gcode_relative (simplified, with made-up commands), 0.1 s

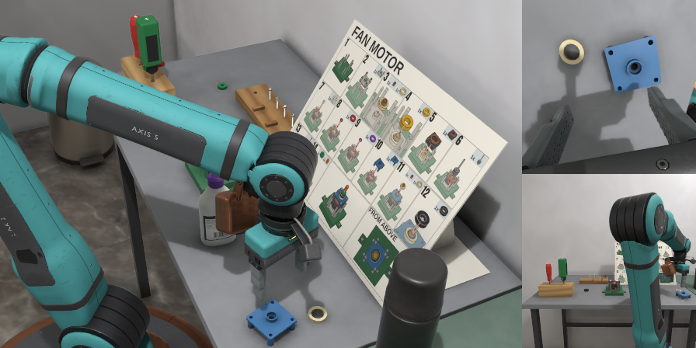R 260 -275 78, 1 1 -100, -100 0 -1, 79. Camera -248 -828 889, 50 60 -62, 77 -64 0

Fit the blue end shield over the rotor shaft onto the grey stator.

G91 G1 X-4.7 Y-2.4 Z-5.7 A0.0 B0.0 C0.0 S78.2
